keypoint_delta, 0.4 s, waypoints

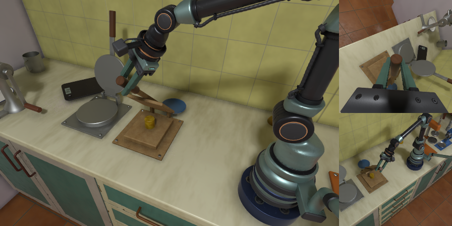R -125 297 483, -54 82 21, -46 -49 74, 26. Camera 580, 1 63 78, 100 -2 0

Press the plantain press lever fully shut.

R487538470494495501496503480
